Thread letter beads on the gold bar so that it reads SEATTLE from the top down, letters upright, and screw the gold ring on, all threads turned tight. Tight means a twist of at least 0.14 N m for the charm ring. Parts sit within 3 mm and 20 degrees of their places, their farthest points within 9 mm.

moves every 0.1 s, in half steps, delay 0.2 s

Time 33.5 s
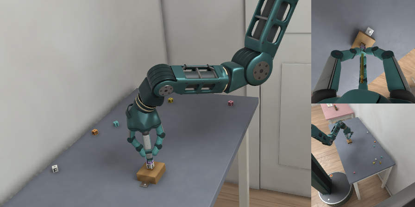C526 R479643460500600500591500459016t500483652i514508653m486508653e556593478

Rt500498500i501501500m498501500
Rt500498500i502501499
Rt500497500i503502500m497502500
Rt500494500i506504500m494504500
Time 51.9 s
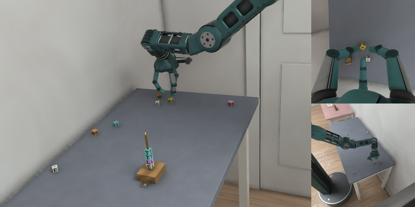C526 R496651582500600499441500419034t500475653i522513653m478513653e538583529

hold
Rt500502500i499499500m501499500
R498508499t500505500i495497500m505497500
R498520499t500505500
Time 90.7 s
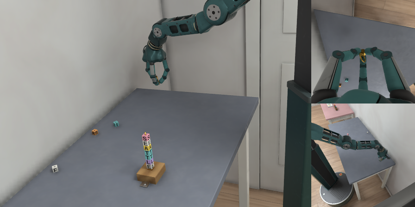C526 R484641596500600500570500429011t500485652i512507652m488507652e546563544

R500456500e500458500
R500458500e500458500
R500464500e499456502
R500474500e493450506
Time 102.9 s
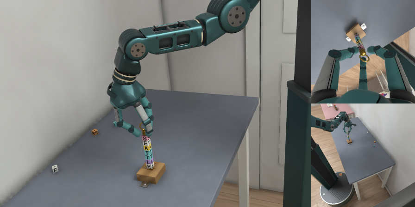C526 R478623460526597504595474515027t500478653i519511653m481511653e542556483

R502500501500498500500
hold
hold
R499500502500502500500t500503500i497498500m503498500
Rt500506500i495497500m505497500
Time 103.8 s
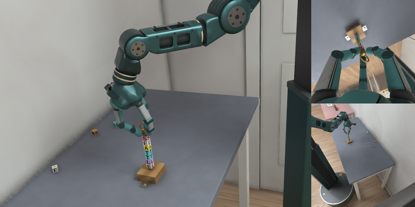C526 R478623461525597504596474515014t500485653i514508653m486508653e542556483

R502500501500528500500t500502499i497498498m503498498
R501502503500550500500t500505497i492496495m507496495
R503502503501578498500t500508495i489493493m512493493
R502500505501600498500t500509495i488493493m512493493
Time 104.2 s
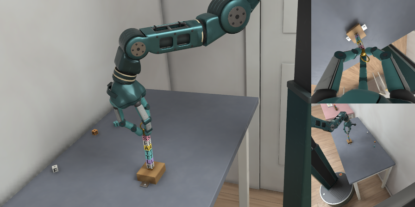C526 R478623461526597497596474488012t500486653i512507653m487507653e542556483

R501500503500612500500
R501500503499614502500
R504500502500614500500i489494494
R504500502500614500500
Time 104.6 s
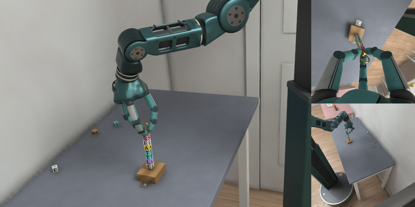C526 R478623461517596480565474429011t500487652i512507652m487507653e541555482

R504498502500614500500
R504498500501612498500
R503500499501612498500
R503500499500614500500
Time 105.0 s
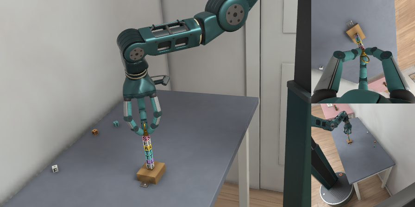C526 R479623461497596474491474404011t500487652i512507652m487507653e540554482

R503500499500614500500
R503498497500612500500
R502498496500612500500
R499500497500614500500
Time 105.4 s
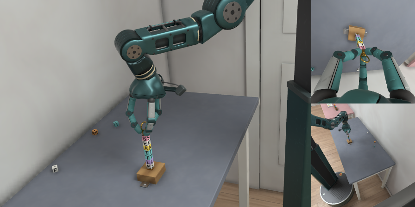C526 R479623461479596485423474442011t500487652i512507652m487507653e539553482

R499500497500614500500
R501498498500614500500
R499500497498614499500
R499500497498614499500
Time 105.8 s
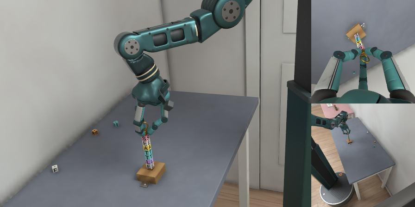C526 R479623460475596508408474528011t500487652i512507652m487507653e538552482

R499500497500614500500
R498500499499614502500
R496500500499612502500
R497500501500612500500
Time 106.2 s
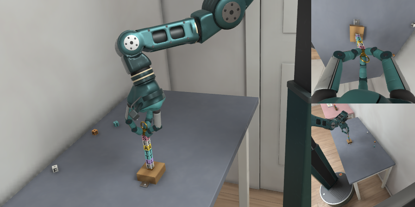C526 R478623460487596523451474583011t500487652i512507652m487507653e539554483

R497500501500614500500
R497500501500614500500
R497500501500612500500
R497500501500610500500
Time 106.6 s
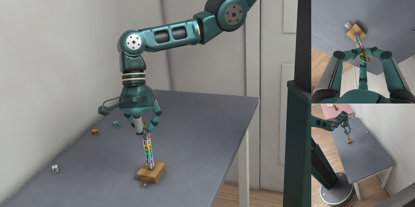C526 R478623460508596525529474592011t500487652i512507652m487507653e541555484

R499500502499594502500
R499498502501572503500
R500498500502542501500i489495494m512493493
Ri489495494
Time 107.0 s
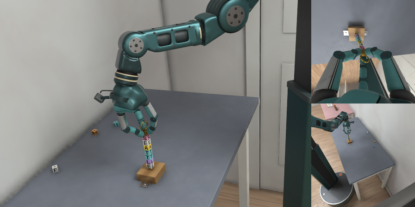C526 R478623461522597514581474553011t500487652i512507652m487507653e542556484

R501500498500502500500i489495494
Ri489495494
Ri489495494
Rt500506497i491496496m509495495
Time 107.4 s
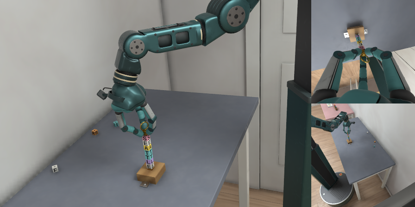C526 R478623460523597513584474547011t500487652i512507652m488507652e542556483

R502498501500494500500t500502499i497499499m503498499
R502498501500484500500t500499500i501500500m499500500
R502500501500460500500t500499500i501501500m499501500
R503500499500436500500t500498500i502501500m498501500
R503500497501412498500t500498500
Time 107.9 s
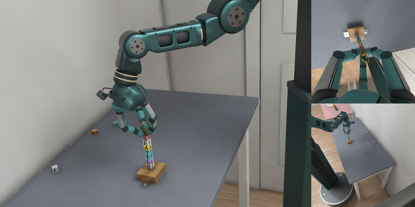C526 R478623460520597516577474559014t500485653i513508653m486508653e542556484

R505500498501396498500t500494500i505503500m495503500
R503500499498390499500t500494500
R504500500498388499500
R504498502500388500500
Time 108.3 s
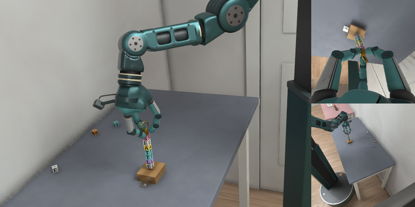C526 R479623460505596526519474595023t500480653i517510653m483510653e541555484

R504500502500388500500
R502500501500388500500
R501500503500390500500
R501500503501388498500
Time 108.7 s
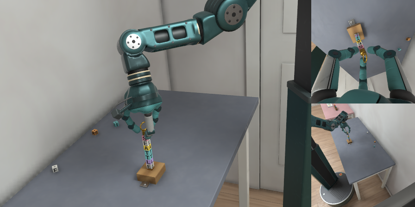C526 R479623460487596523452474583027t500478652i519511653m481511653e540554483

R500500504501388498500
R501498503501388498500
R501498503500390500500
R501500503498388499500
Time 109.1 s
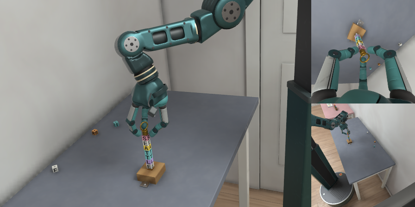C526 R479623461474597503404474511027t500478652i519511653m481511653e538552482

R501500503501388498500
R497500503500388500500
R497500501500388500500
R497500501500388500500
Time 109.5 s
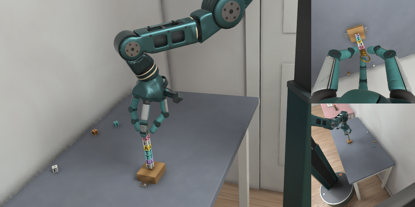C526 R479623461479597485420474445027t500478652i519511653m481511653e538552482

R498500499502388501500
R497500501502388501500
R498500499500386500500
R496500498500388500500
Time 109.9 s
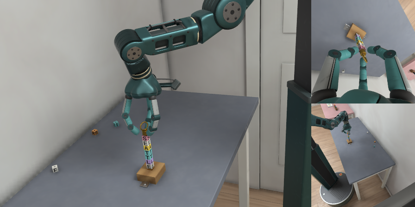C526 R478623461496597474486474404027t500478652i519511653m481511653e540553482

R496500498500388500500
R499500497500388500500
R499500497500388500500
R499500497500388500500
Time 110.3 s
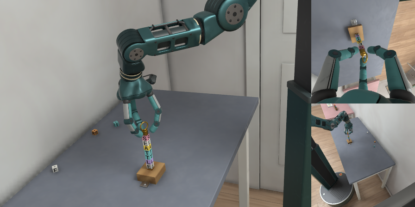C526 R478623461517596480561474425027t500478652i519511653m481511653e541555482

R499500497499392502500
R501500498499408502500
R500500500500428500500
R500498500500460500500
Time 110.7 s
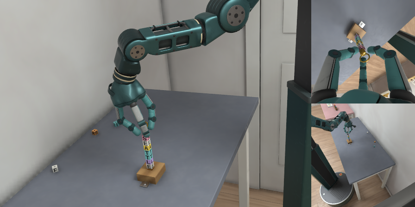C526 R478623460526597498596474492027t500478652i519511653m481511653e542556483

R500500500500486500500
hold
hold
R500498500t500503500i497498500m503498500
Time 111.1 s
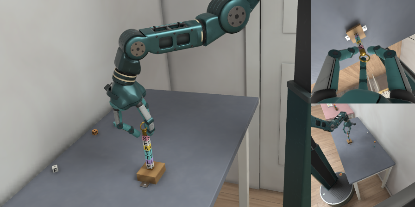C526 R478623461526597505595474517027t500478652i519511653m481511653e542556483

R500498500500502500500t500505500i495497500m505497500
Rt500505500
R502500501500504500500t500505500i494497499m505497499
R502500501500506500500t500505500i494497499m505497499
R500500500500512500500t500505500m505497500
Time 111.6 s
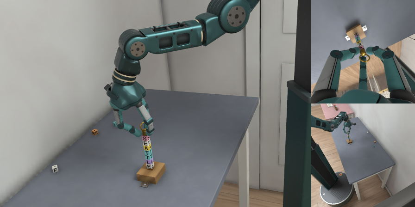C526 R478623460526597505595474516017t500483653i515508653m485509653e542556483

R499500502500528500500t500501499i499499499m501499499
R501500503500550500500t500504498i494497497m505497497
R503500503500578500500t500507496i490494494m509495494
R503500503500600500500t500509495i488493493m511494493
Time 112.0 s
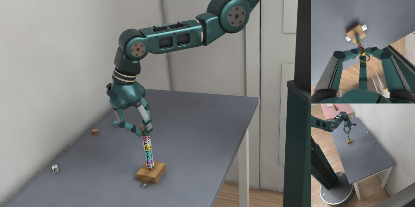C526 R478623461526597500597474501013t500485653i513507653m487507653e542556483

R500500504500612500500t500508496i490494494m509495495
R501498503500614500500t500508496i489494494m510494495
R504498502500614500500
R504500502500614500500
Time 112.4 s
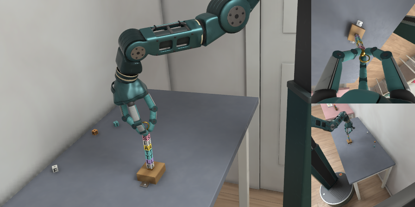C526 R478623461520596482572474436011t500486652i512507652m488507652e541555482

R504500502500612500500
R504498500501614498500
R504498500501614498500
R503498499500612500500
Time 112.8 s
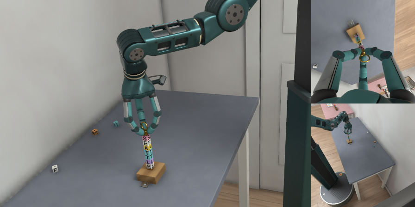C526 R479623461497596474490473404011t500486652i512507652m488507652e540554482

R503500499500612500500
R503500499500612500500
R503498497500614500500
R502498496500614500500
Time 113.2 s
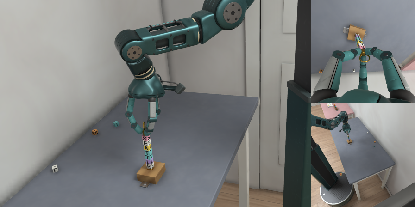C526 R479623461480596482429473435011t500486652i512507652m488507652e539553482

R499500497501612498500
R499500497498612499500
R499498497498614499500
R499498497500614500500
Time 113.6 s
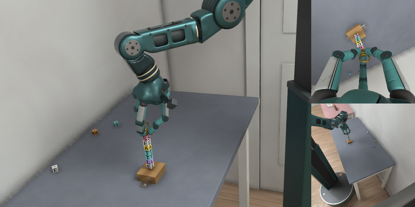C526 R479623460474597503404474509011t500486652i512507652m488507652e538552482

R498500499500614500500
R499500497500614500500
R498500499500614500500
R496500498499612502500
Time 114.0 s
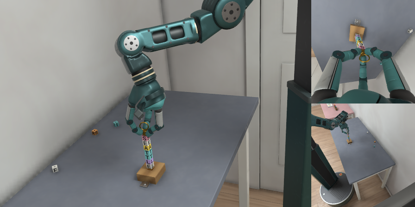C526 R478623460485597521443474578011t500486652i512507652m488507652e539553483

R496500500499612502500
R497498501500614500500
R497498501500614500500
R497500501499610502500
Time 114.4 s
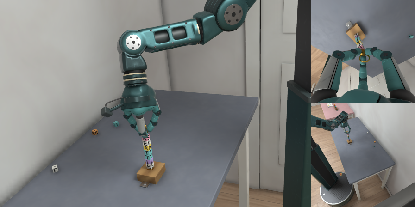C526 R478623460508596525529474592011t500486652i512507652m488507652e541555484

R499500502499594502500
R499498502500572500500
R500498500500542500500t500506497i491494495m508495495
Rt500505498i493495496m507496497
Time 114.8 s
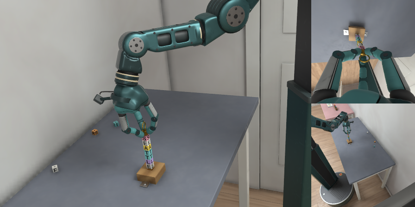C526 R478623461522597514581474552011t500486652i512507652m488507652e542556484

Ri493495496
Ri493495496
Ri493495496m507496496
hold
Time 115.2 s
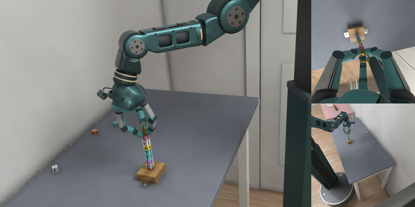C526 R478623460523597512584474547011t500485652i512507652m488507652e542556483

hold
R501498503
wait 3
R501500498500494500500t500503499i496497498m503498498
R501500498500484500500t500501500i499500500m501500500
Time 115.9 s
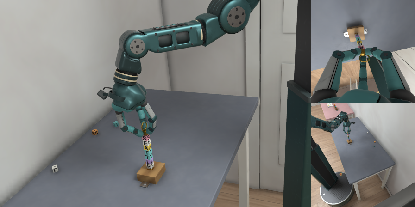C526 R478623461523597512584474547011t500485652i512507652m488507652e542557484

R503498499500462500500t500499500i501501500m499500500
R503498499500436500500t500498500i501501500m499501500
R504500500500412500500t500498499i502501499m498501499
R505500498500396500500t500497500i502501500m497501500
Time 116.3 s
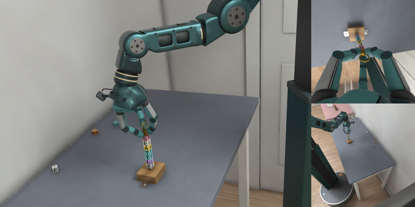C526 R478623460520597517573474563014t500484653i513508653m487508653e542556484

R505500498500390500500t500495500i505503500m495503500
R503500499500388500500
R502500501500388500500
R504500502500388500500i502501500
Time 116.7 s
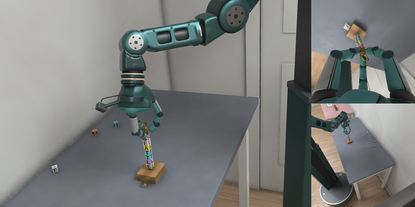C526 R479623460502597526510474596022t500480653i516509652m484510652e541556484

R503500503500388500500
R503500503501388498500
R501498503501388498500
R501498503500388500500
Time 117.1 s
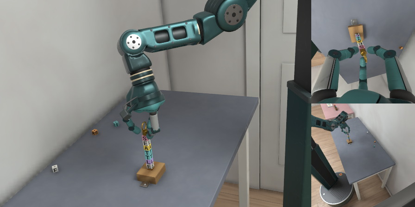C526 R479623461482596519436474572026t500478653i519511653m481511652e540554483

R501500503500388500500
R501502503501390498500
R499500502501388498500
R498498504500388500500
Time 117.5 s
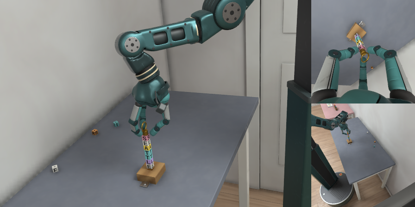C526 R479623461474596500404474502026t500478653i519511653m481511652e538553482

R498498504500388500500
R499500502500390500500
R498500499500388500500
R497500501500386500500
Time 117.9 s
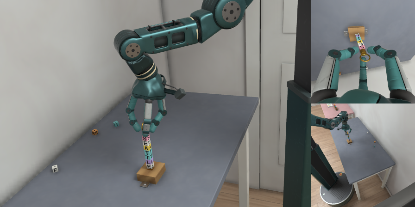C526 R479623461484596479440474424026t500478653i519511653m481511652e539553482

R497500501500388500500
R498500499500390500500
R496500498502390501500
R496500498501388503500
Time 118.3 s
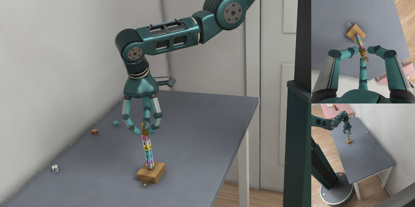C526 R479623461505596474515473405026t500478653i519511653m481511652e540554482

R499500497499388502500
R499500497500388500500
R499500497500388500500
R499500497500392500500
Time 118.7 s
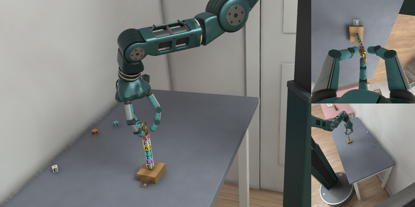C526 R478623461520597483575474439026t500478653i519511653m481511652e541555482

R499500497500406500500
R499500497499428502500
R500500500499460502500
R502500501500486500500
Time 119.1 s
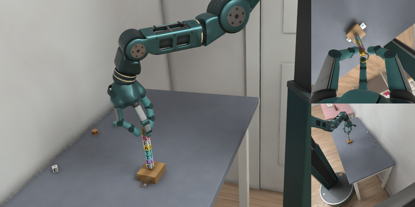C526 R478623460526597503596474510026t500478653i519511653m481511652e542556483

hold
hold
Rt500503500i497499500m502499500
R500500500498502499500t500505500i496497500m504498500
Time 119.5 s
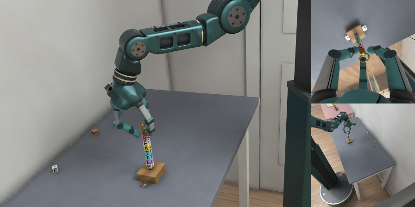C526 R478623460525597504595474516026t500479653i519511653m482511652e542556483

Rt500505500
R501500503500504500500t500505500i495497500m504498500
R501500503502506501500t500505500i495497500m504498500
R500500500500512500500t500506500i495497500m504498500
R500500500500528500500t500501500i499499500m504497500
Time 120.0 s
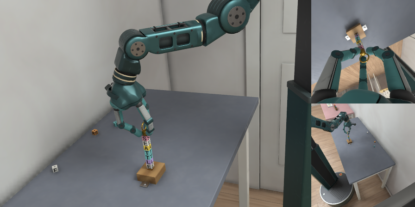C526 R478623461526597503596474514016t500484653i514508653m485508652e542556483

R501500503500550500500t500503498i495497497m504498498
R503500503500578500500t500506496i491495494m508495495
R503500503500600500500t500507496
R501500503500610500500
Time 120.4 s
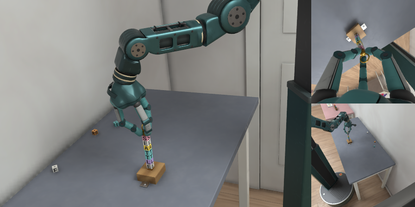C526 R478623461526597496596474487013t500485653i513507653m487508653e542556483

R501498503501614498500t500507497i491495495m509495495
R503498503501614498500t500508497i490494495m510494495
R504498502502614501500t500508496m511494494
R504498500502614501500
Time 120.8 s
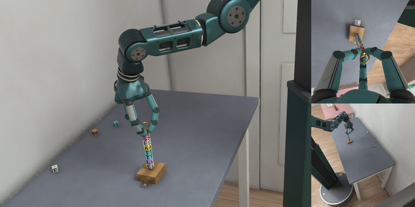C526 R478624461515596478557473422011t500486652i512507652m487507652e541555482

R504500500501612498500t500508496i489494494
R504500500499612497500
R503498499498614499500
R503498499500614500500
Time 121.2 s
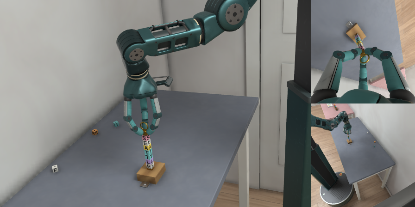C526 R479624461492597475470474408011t500487652i512507652m487507652e539553482

R503498499501612498500
R503498497500612500500
R502498496500612500500
R502500496500614500500
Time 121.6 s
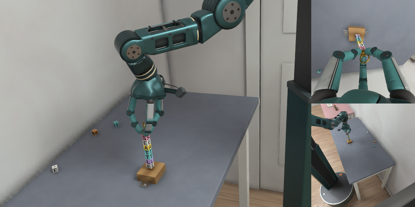C526 R479624461478597487417474451011t500487652i512507652m487507652e539552482

R499500497498614499500
R499500497498614499500
R496500498500614500500
R496498498500612500500
